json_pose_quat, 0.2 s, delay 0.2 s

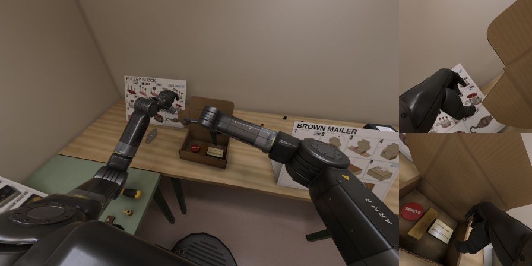R 528 85 134, 1 -21 -98, 100 5 0, 43, tips 15 7 124, 15 86 125, 7 43 74, -10 40 66, -21 39 60. L 636 354 202, 56 -2 -83, -83 2 -56, 33, tips 15 -13 124, 15 -80 125, 6 -43 74, -10 -40 66, -21 -39 60. Base. Head 18 44. Camera 74 28 612, 67 22 -70, 31 -95 0
{"right": {"position": [0.528, 0.085, 0.134], "rotation": [0.075, 0.686, 0.720, -0.073], "gripper": 0.043, "thumb": [0.015, 0.007, 0.124], "index": [0.015, 0.086, 0.125], "middle": [0.007, 0.043, 0.074], "ring": [-0.010, 0.040, 0.066], "little": [-0.021, 0.039, 0.060]}, "left": {"position": [0.636, 0.354, 0.202], "rotation": [0.204, -0.666, 0.686, -0.212], "gripper": 0.033, "thumb": [0.015, -0.013, 0.124], "index": [0.015, -0.080, 0.125], "middle": [0.006, -0.043, 0.074], "ring": [-0.010, -0.040, 0.066], "little": [-0.021, -0.039, 0.060]}, "base": [0.000, 0.000, 0.000], "head": [0.317, 0.775]}

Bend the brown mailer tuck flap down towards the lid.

{"right": {"position": [0.526, 0.086, 0.135], "rotation": [0.076, 0.686, 0.720, -0.073], "index": [0.015, 0.087, 0.125]}, "left": {"position": [0.637, 0.355, 0.201], "rotation": [0.209, -0.670, 0.680, -0.214], "thumb": [0.015, -0.014, 0.124]}}
